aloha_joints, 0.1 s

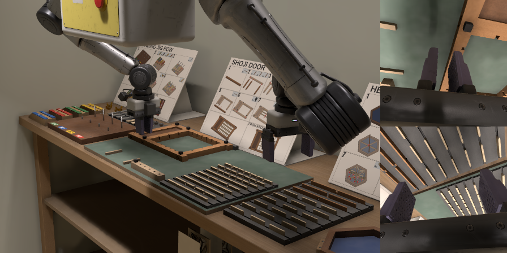R joints 14 47 -51 128 39 -95 -15, 304 -220 153, 0 0 -100, -96 26 0, 94. L joints 16 70 -65 112 48 -58 -41, 283 392 75, -1 0 -100, 100 0 -1, 19. Torso joints 625. Base. Camera -652 -1125 581, 57 78 -27, 80 -59 -1
[0.280, 1.226, -1.143, 1.961, 0.841, -1.017, -0.719, 0.20, 0.237, 0.826, -0.883, 2.226, 0.688, -1.652, -0.256, 1.00, 0.625, 0.000, 0.000, 0.000]

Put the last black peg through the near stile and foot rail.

[0.221, 1.205, -1.161, 2.103, 0.697, -1.083, -0.550, 0.20, 0.237, 0.826, -0.883, 2.227, 0.689, -1.653, -0.256, 1.00, 0.625, 0.000, 0.000, 0.000]
